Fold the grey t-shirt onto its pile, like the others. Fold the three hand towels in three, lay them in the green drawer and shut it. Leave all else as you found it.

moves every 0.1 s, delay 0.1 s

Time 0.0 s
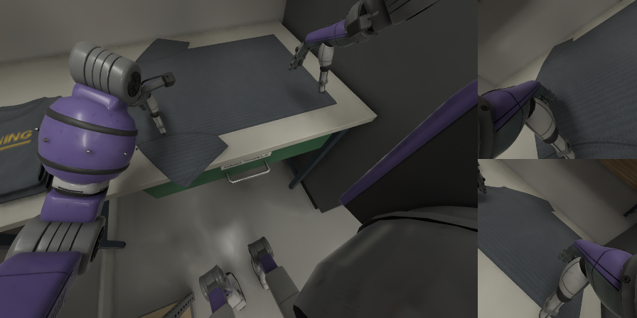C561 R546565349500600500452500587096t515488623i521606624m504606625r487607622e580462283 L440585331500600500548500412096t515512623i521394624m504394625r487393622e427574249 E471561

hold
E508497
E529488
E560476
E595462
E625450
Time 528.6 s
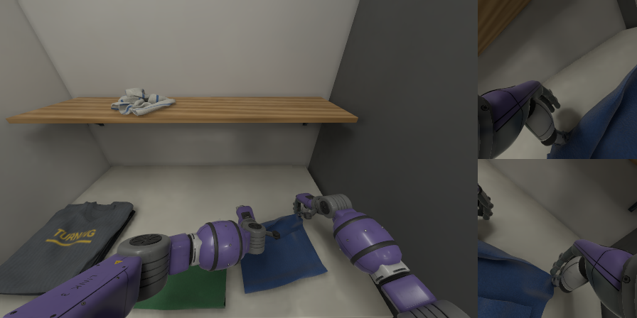C534 R566647357499600508482492598000t516544622i524558626m504555625r488550622e584597257 L508656353494595531517531407049t515485624i521421625m504421626r487421622e453588283 E500534

hold
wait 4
L499501501t500501501
L499502501
L500502500
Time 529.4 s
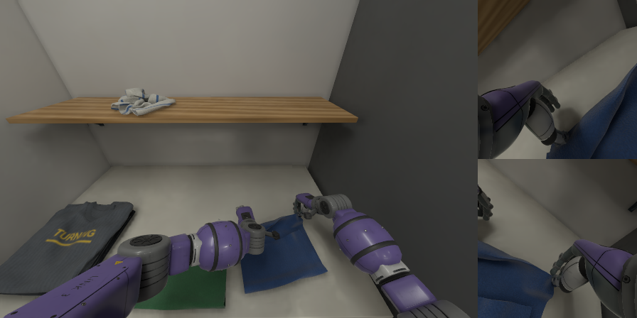C534 R566647357499600508482492598000t516544622i524558626m504555625r488550622e584597257 L508656353494595531517531407050t515486625i521421625m504421625r487421622e453588283 E500534

Lt500501500
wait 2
L499501504
L498501509
L498501511t500502500e505495504
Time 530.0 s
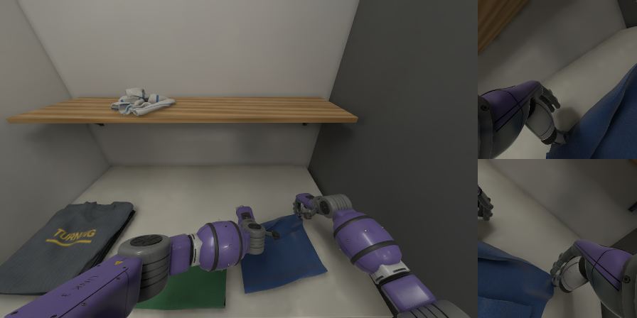C534 R566647357499600508482492598000t516544622i524558626m504555625r488550622e584597257 L508656354494595530517531406050t515485625i521421625m504421625r487421622e453588283 E500534

L498501511e505495504
L498501511e505497503
L498501511e506498502
L498501511t500500499e506498502
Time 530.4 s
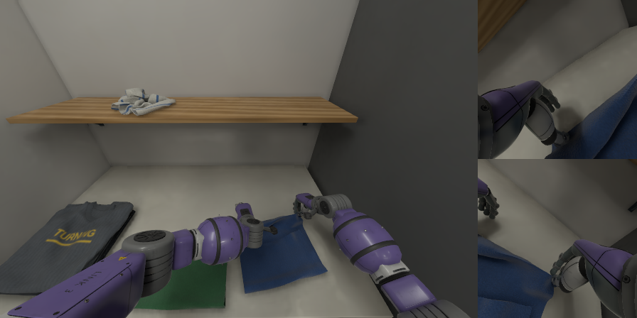C534 R566647357499600508482492598000t516544622i524558626m504555625r488550622e584597257 L507656358494595530517531406051t515487625i521421625m504421625r487421622e455586284 E500534

L498501512
L498501511t500499500
L498501511
L498501511
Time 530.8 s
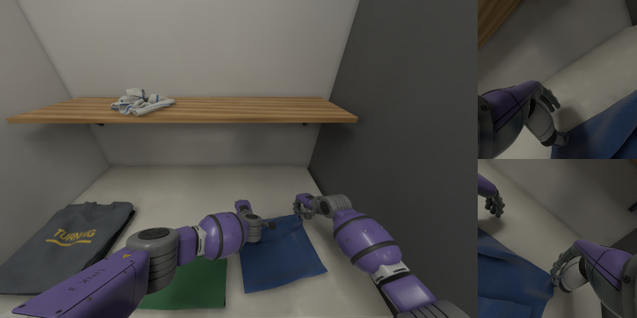C534 R566647357499600508482492598000t516544622i524558626m504555625r488550622e584597257 L506656362494595530517531406051t515487624i521421625m504421625r487421622e457585285 E500534

L498501511
L498501511
L498501511t501500500
L497501511
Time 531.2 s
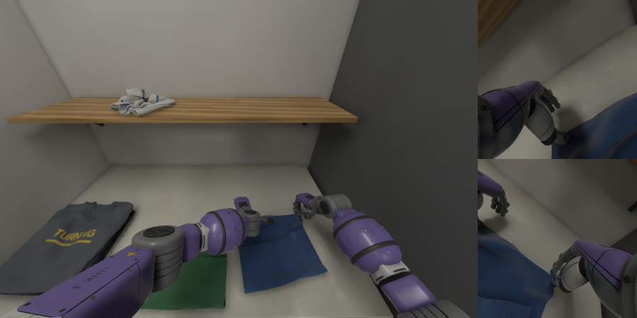C534 R566647357499600508482492598000t516544622i524558626m504555625r488550622e584597257 L506656367494595530517531406050t515486624i521421625m504421625r487421622e460584286 E500534

L498501511
L498501511
L498501510
L499501507
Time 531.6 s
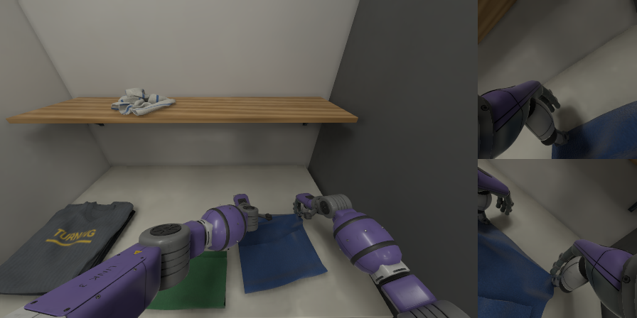C534 R566647357499600508482492598000t516544622i524558626m504555625r488550622e584597257 L505656371494595530517531406050t516486624i521421625m504421625r487421622e464583286 E500534

L499501503
Lt499500500
hold
L499499499500500500500
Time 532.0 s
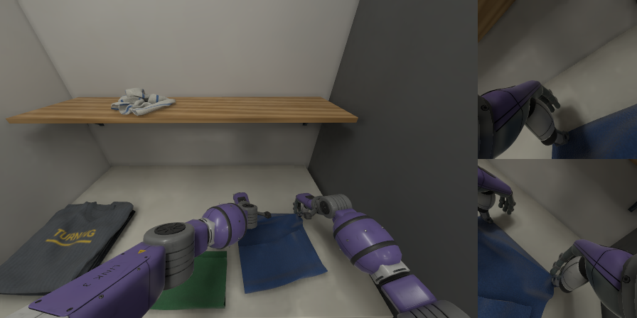C534 R566647357499600508482492598000t516544622i524558626m504555625r488550622e584597257 L504656373495595530517531406050t516486624i521421625m504421625r487421622e466582286 E500534

L499491497497501500500
L499483493493503499500
L501485488490504498500
L502494483489504498500t500499500i500501500r500502500e478494506
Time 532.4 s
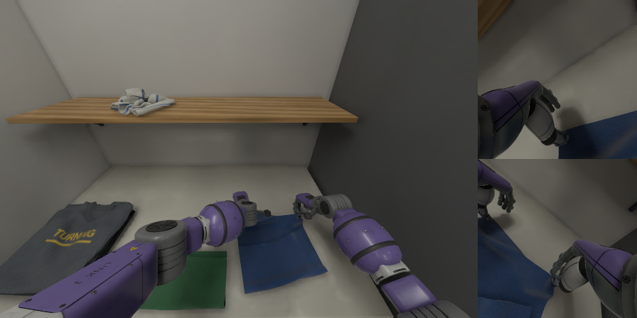C534 R566647357499600508482492598000t516544622i524558626m504555625r488550622e584597257 L504653371495596526516527405049t515485624i521421625m504421625r487421622e460581287 E500534

L504500478489503499500r500501500
L504501477490503499500
L504501480490504499500m500501500
L502502485490503499500
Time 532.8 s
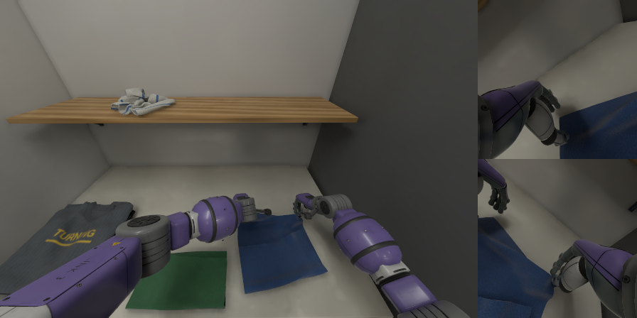C534 R566647357499600508482492598000t516544622i524558626m504555625r488550622e584597257 L506652362498599512511512401048t515485624i521421625m504421625r487422622e452580289 E500534

L502508492493502499500
L500514497
L500513498
hold
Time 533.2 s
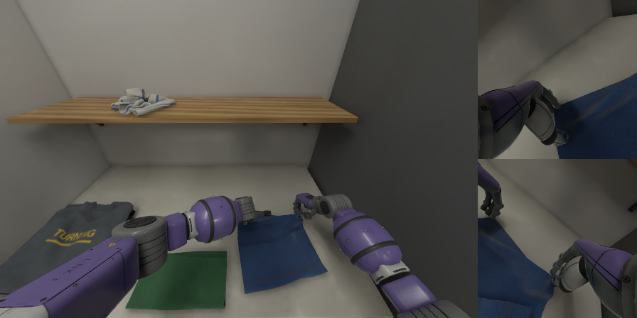C534 R566647357499600508482492598000t516544622i524558626m504555625r488550622e584597257 L506655358500600503508503400048t515485624i521421625m504422625r487422622e452581288 E500534

hold
hold
L504501506500505500500
L507502510500508500500
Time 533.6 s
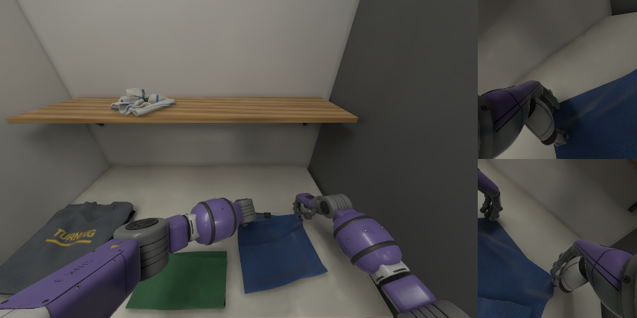C534 R566647357499600508482492598000t516544622i524558626m504555625r488550622e584597257 L506656358500600503508503400048t515485624i521421625m504422625r487422622e452581288 E500534

L506506509500506500500
L502509503
L500507500500501500500
hold
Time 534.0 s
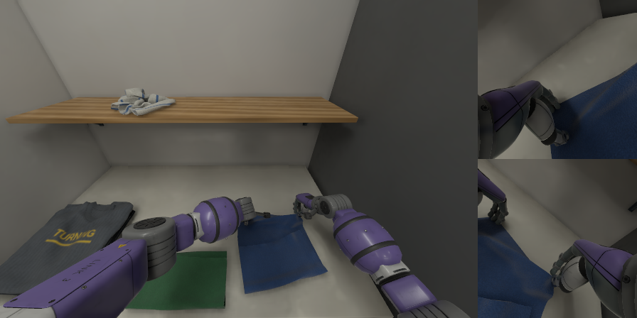C534 R566647357499600508482492598000t516544622i524558626m504555625r488550622e584597257 L508658361500600503501503400048t515485624i521421625m504422625r487422622e456581288 E500534

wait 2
L500502498t500498500i500501500r500504500
L500502496t500491499i500505499m500502499r500505500
L500502495t501482497i499510499m500505499
L499501496t502474494i499515498m500508499r500503500
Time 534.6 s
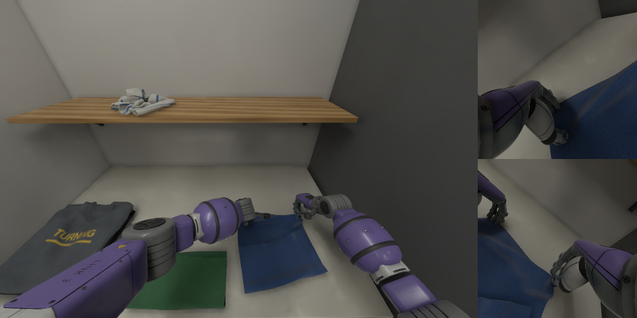C534 R566647357499600508482492598000t516544622i524558626m504555625r488550622e584597257 L508659360500600503500503400045t515482624i521423625m504422625r487424622e456581288 E500534

L499501497t503474493i499515497m500509499r500504500
L499501497t502483495i500512497m500509499r500506500
L500500496t500495499i500507499m500507499r500507500
L500500496t499503502i500503500m500504500r500507500
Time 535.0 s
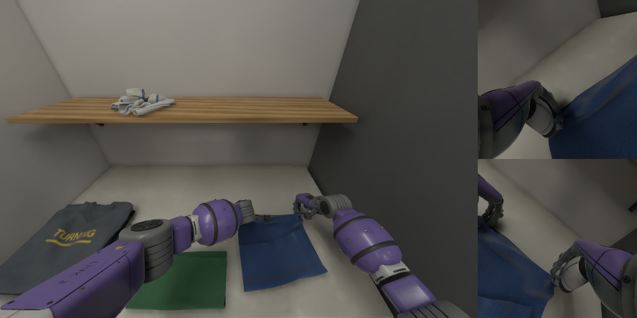C534 R566647357499600508482492598000t516544622i524558626m504555625r488550622e584597257 L508659359500600503500503400005t517456618i520438623m504432623r487430622e455582288 E500534

L500500497t499506503i500501501m500502501r500506500
L501500497t499506503r500505500
L500500497t499506503i500499501
L500501497r500503500
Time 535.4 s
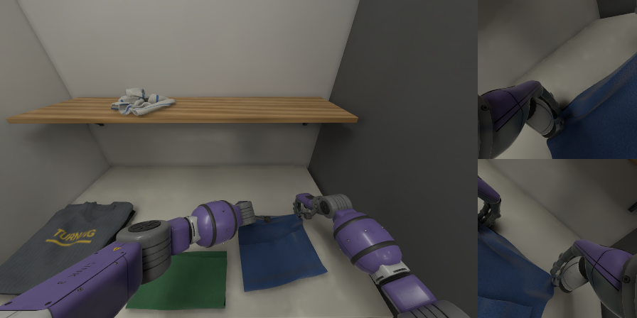C534 R566647357499600508482492598000t516544622i524558626m504555625r488550622e584597257 L508659357500600503500503400008t516460621i520439624m504436624r487437622e453582287 E500534

L499501498
L500501498t500499500i500502500m500502500r500502500
L500501497t500495498i500505499m500503500
Lt501491497i500507498m500504499
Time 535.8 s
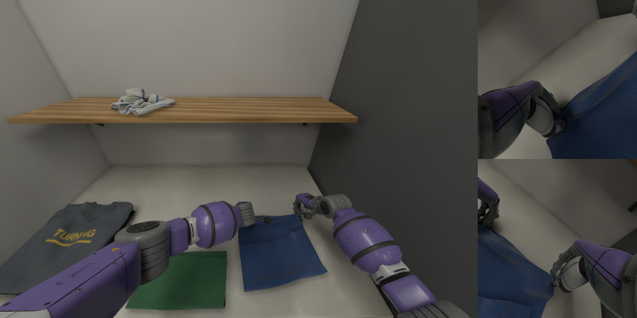C534 R566647357499600508482492598000t516544622i524558626m504555625r488550622e584597257 L508659356500600503500503400011t516463622i520438624m504436624r487440622e453583287 E500534

L500500498t501486495i500509497m500505499r500501500
L500500499e499497502
L500500499t502482492i500511496m500505498r500501500
L500500499t502482492i500512496m501505498r500502500
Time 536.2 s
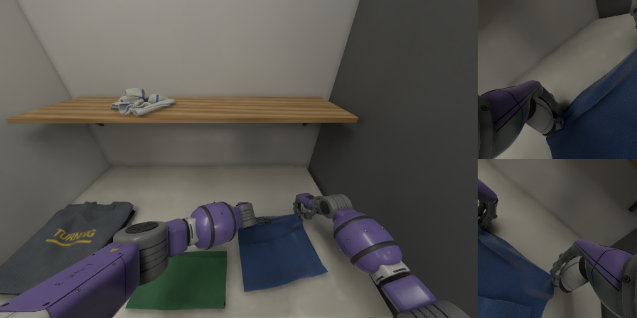C534 R566647357499600508482492598000t516544622i524558626m504555625r488550622e584597257 L508659355500600503500503400002t516459621i521441624m504441624r487441622e452583287 E500534

Lt502483493
Lt501485493i499511496m500504499r500502500
Lt501486494i499511496r500502500
Lt501482492i499513495m500505498
Li499514495
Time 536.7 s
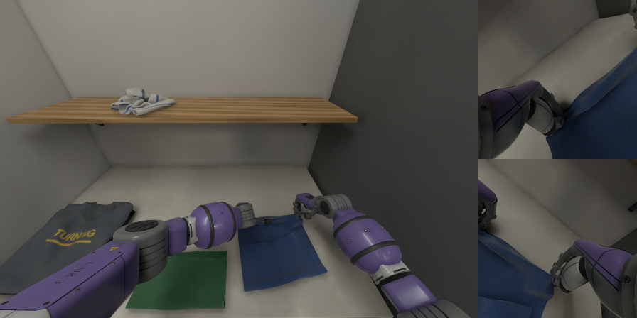C534 R566647357499600508482492598000t516544622i524558626m504555625r488550622e584597257 L508659355500600503500503400001t516458622i521441624m504442624r487444622e452582287 E500534

Lt502480490i499515494m501506498
L500500499t502479490i499516494m500507498r500501500
hold
hold
L500501500t502478489i498516494m500507497r500501500
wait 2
Lt503477489i499517493r500501500
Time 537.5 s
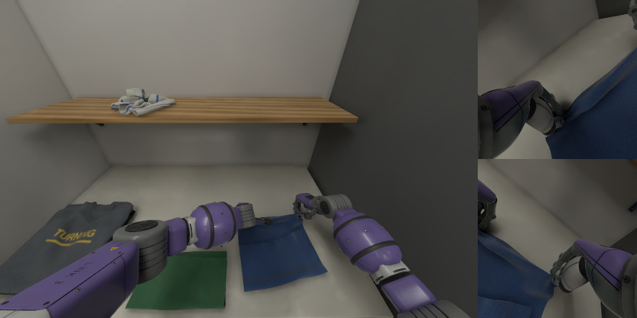C534 R566647357499600508482492598000t516544622i524558626m504555625r488550622e584597257 L508659355500600503500503400000t516458622i522442625m503443624r487446622e452582287 E500534

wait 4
L500495499501499500500
L500489497501498500500
L500485496501498500500
L500485494501498500500m501507497
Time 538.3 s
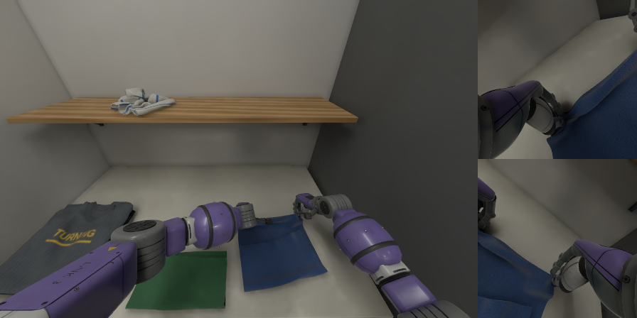C534 R566647357499600508482492598000t516544622i524558626m504555625r488550622e584597257 L508657354500600504501504400000t516457622i523442625m503443624r487447622e450582287 E500534

L501485491502498500500
L502485489502498500500
L501484486502498500500
L502485484502498500500
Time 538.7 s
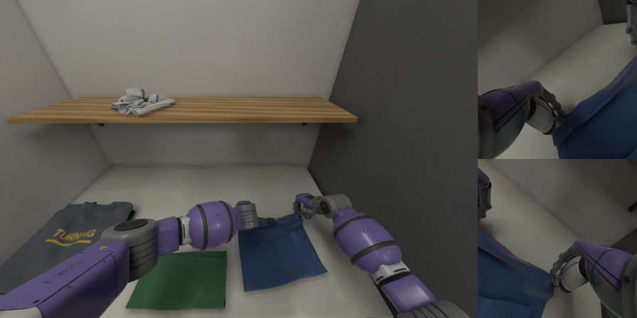C534 R566647357499600508482492598000t516544622i524558626m504555625r488550622e584597257 L509650351500600506504506400000t516457622i523442625m504443624r487447622e446582288 E500534

L501491489
hold
hold
hold
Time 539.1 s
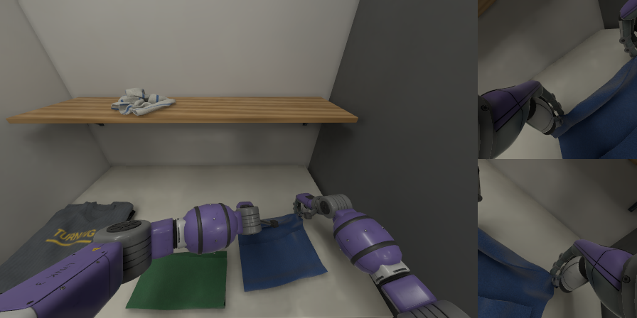C534 R566647357499600508482492598000t516544622i524558626m504555625r488550622e584597257 L509646347500600508506508401000t516457622i523442625m504443624r487447622e443582287 E500534

R501491492501501500500 L500491493501499500500e496496502
R502482483502502500500 L501483485502497500500
R503480478503502501500 L501481479502497500500
R503485477503502501500 L502486476502497501500
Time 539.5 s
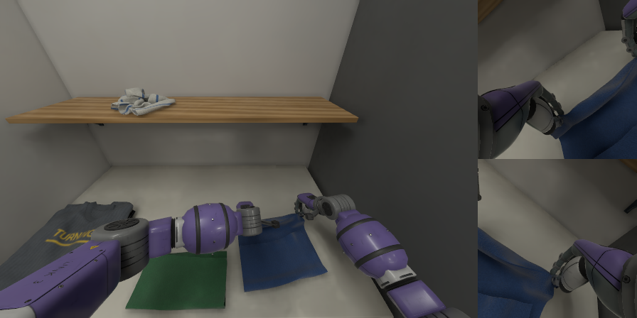C534 R566643354499600509483491598000t516544622i524558626m504555625r488550622e587597253 L509643344500600510508510401000t516457622i523442625m504443624r487447622e442581287 E500534

R503489476 L502489475503498501500
R503492474502501500500i495480491 L502492473503498501500
R503495473503501501500 L502495472502498500500r500501500e497505496
R503496473503501501500 L502497471502499500500e499505496
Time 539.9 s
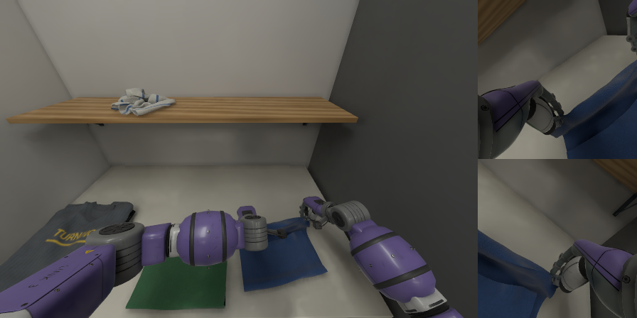C534 R567638344498599513485487598000t515544622i522558626m504555625r488550622e591598243 L510638334499599514511514402000t516457622i523442625m504443624r487447622e440583286 E500534

R503500474502501501500 L502500473503499501500e499506495
R502504475502501500500 L501504475
R502509476502501500500 L502508476502500501500
R502510479503501500500 L501510479503500501500
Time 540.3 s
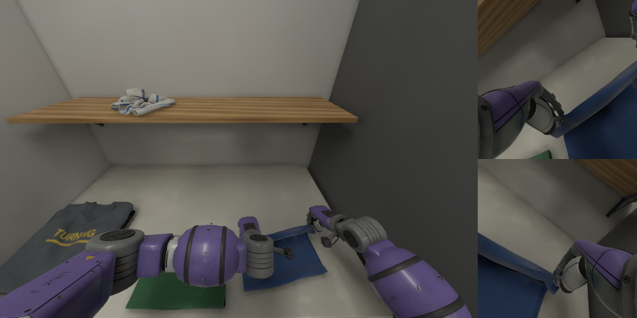C534 R568638334497598517487483598000t512544622i516559626m503555625r488550622e594598230 L511638323498599517512517402000t516457622i523442625m504443624r487448622e439585284 E500534

R502507487 L501507486
L500503495
hold
hold
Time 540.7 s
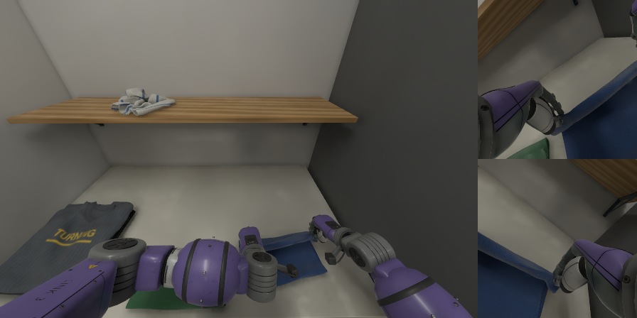C534 R569640328498598520488480597000t512544622i517559626m503556625r488550622e594599223 L511640317497598520512520403000t516457622i523442625m504443624r487448622e440588281 E500534

hold
hold
hold
hold
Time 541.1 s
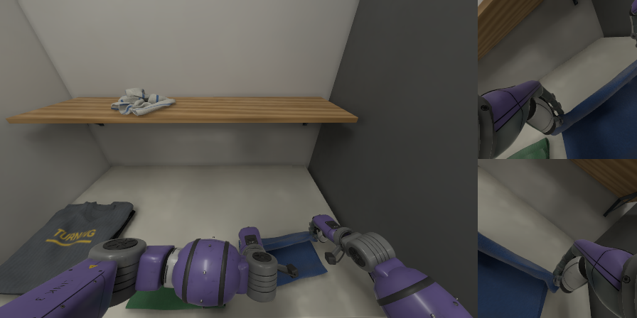C534 R569640328498598520488480597000t512544622i517559626m503556625r488550622e594599223 L511640317497598520512520403000t516457622i523442625m504443624r487448622e440588281 E500534

R500506493498501500500 L500506491498504500500
R501511487497501500500 L501511482497507499500
R501515483497501500500 L501515478496508499500
R502515485497501499500 L501514481497508500500e494502497
R501517487496501499500 L501516484497505500500e497503497
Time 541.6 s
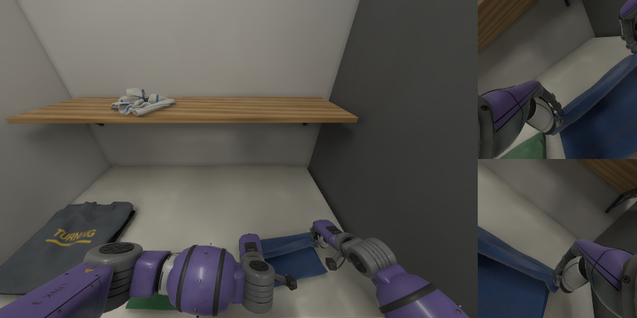C534 R569644324498599517489483598000t512544622i517559626m503556625r488550622e594599220 L512644312499599516505516401000t516457622i523442625m504443624r487448622e438590279 E500534

R501518489496501499500 L502517486496502500500e500505495
R502518490496500500500 L501518487496500500500e502507493
R502517492497500500500 L501517489497500500500e502506494
R501512495 L500512493498500500500
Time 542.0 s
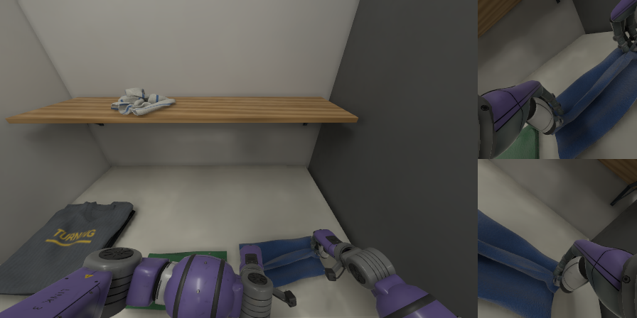C534 R570651319499599511490488599000t512544622i517559626m503556625r488550622e593599217 L512651305500599512500512401000t516457622i523442625m504443624r487448622e438592277 E500534

Lt502477489
L499501500
hold
Lm500508497
